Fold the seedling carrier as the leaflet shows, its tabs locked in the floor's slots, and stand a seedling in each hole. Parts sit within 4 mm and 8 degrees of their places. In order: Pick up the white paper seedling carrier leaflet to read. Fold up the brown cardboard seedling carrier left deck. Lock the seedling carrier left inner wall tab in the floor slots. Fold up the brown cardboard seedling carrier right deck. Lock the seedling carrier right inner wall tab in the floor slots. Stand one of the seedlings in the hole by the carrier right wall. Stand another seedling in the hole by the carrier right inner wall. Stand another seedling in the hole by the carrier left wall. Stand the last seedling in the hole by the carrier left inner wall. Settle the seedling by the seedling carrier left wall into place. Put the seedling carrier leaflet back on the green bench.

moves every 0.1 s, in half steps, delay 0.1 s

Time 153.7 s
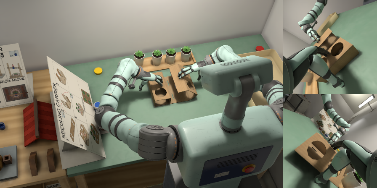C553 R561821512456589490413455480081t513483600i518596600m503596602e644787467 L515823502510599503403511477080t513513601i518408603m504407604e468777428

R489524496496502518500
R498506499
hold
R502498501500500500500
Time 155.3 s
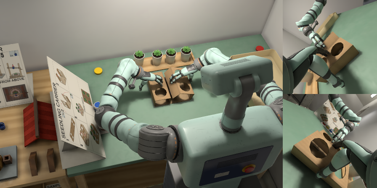C553 R553824511477597495405477478081t513492604i518592602m503594602e638783471 L515823502510599503403511477080t513513601i518408603m503407604e468777428

R482506496508500469500t499509502i500496502m500498501
R487508496508500469500t500510502
R492510498507500471500t500511502i500493503m500495501
R496510499507500473500t500512502i500489504m500492502
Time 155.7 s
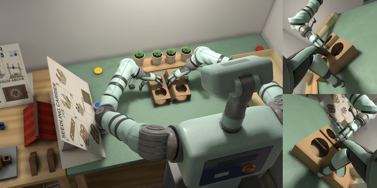C553 R550826510501600500402501478081t513495605i518592602m503592603e632777475 L515823502510599503403511477080t513513601i518408603m503407604e468777428

R498508499504500482500t500513502i500488504
R500504500t500515503
R502506501501498496500t500517502
R502506501 Lm499502501
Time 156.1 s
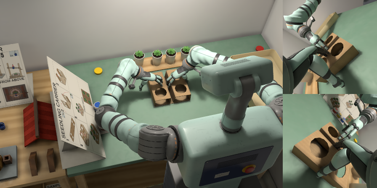C553 R550827510510599503403511478081t513494605i518590604m504590604e628774477 L515823502510599503403511477080t513513601i518408603m503408604e468777428

Rt500520502i499487503m500494501
R504506499t499521502
R508506501t499522503i499486504m500493502
Rt499523502i500485504m500492502
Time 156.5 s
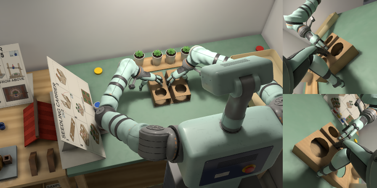C553 R550827510510599503403511478081t513496605i518590603m503590604e628774477 L515823502510599503403511477080t513513601i518408603m503407604e468777428

R508506502t500524502i500483504m500491502
Rt500525502i500482504m500490501
Rt500526501i499481504 Lm500503502
Rt500527501m500489501 Lm500504502
Rt500528501i499480504
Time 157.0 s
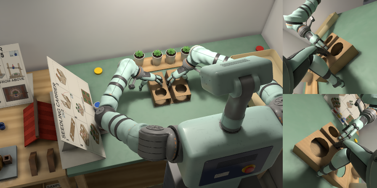C553 R550826510511599503403511478081t513497605i518591603m503591604e628774477 L515823502510599503403510477080t513513601i518408603m503407604e468777428

Rt500529501i500479505m500488502
Rt500530501
Rt500531501i499478505m500487502
Rt500533501i499476505
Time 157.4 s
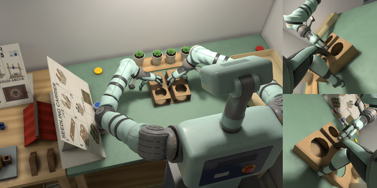C553 R550826510511599503403511478081t513496605i518591603m504590604e628774477 L515823502510599503403510477080t513513601i518408603m503407604e468777428

Rt500535500
Rt500536500i499475505
R508506501500500500500t500537499m500486501 Lm500505502
Rt500538499i499474504
R508506502t501539499i500473505
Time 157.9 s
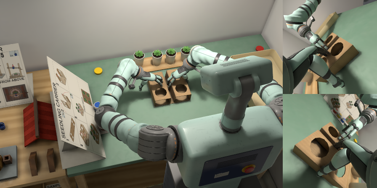C553 R551826510510599503403510478081t513497605i518591603m503590605e629774477 L515823502510599503403510477080t513513601i518408603m504407604e468777428

Rt501540498i500473504m500486501
hold
hold
R504506501499500497500t500536499i499478504m500490501
R504506501499500496500t500533500i499481504m500491501
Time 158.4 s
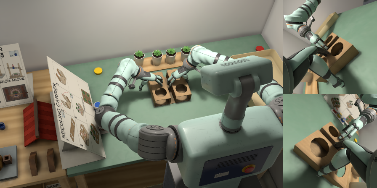C553 R551826510511599503403511478079t513497605i518589604m504588605e629774477 L515823502510599503403510477080t513513601i518408603m504407604e468777428

R506508502501500496500t500530501i499482504 Lm499505503
R506508500501498496500t500528501i499483504m500492501
R506510500t500527501i499483504
R506510502t500526501i500484504m500492501
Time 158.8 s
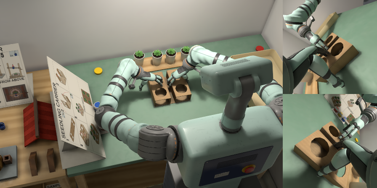C553 R551827510513599504403513478080t513497605i518590603m503588605e628773478 L515823502510599503403511477080t513513601i518408603m503407604e468777428

R506510502t500525502
Ri500484504m500493501
Rt500524502
Lm500506501
R502500501500500500500
hold
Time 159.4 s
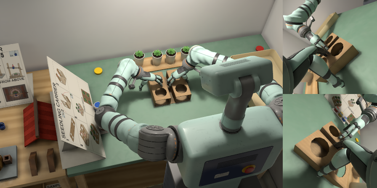C553 R551827510513599504403514478081t513496605i518590603m503588605e628773478 L515823502510599503403511477080t513513601i518408603m503407604e468777428

hold
hold
R500498500
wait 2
Lm500505503
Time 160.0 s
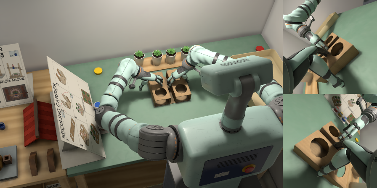C553 R551826510513599504403514478080t513496605i518590604m503588605e628773478 L515823502510599503403510477080t513513601i518408603m504408603e468777428

Rt500524502i499486504
R504502501t500511502i500493502m500497501
R506508500t500500501i500499500m500501500
R506508500t500499500i500500499m500501500 Lm499505502
R506508502499500497500t500499500i500501499m500501500
Rt500499500i500501499m500502500
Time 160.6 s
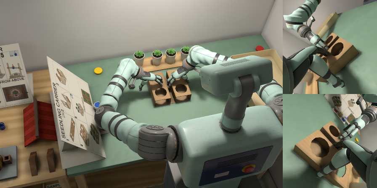C553 R551827510513599504403513478081t513494605i518592602m503590605e628773477 L515823502510599503403511477080t513513601i518408603m504407604e468777428

Rt500498500i500502499m500503499
hold
hold
R503498499
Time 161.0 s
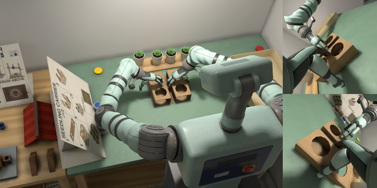C553 R551828510514599503404514478081t513492604i518595601m503593604e628774477 L515823502510599503403511477080t513513601i518408603m504408604e468777428

hold
hold
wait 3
R502484501500500506500 Lm499505501
R504466501498500514500
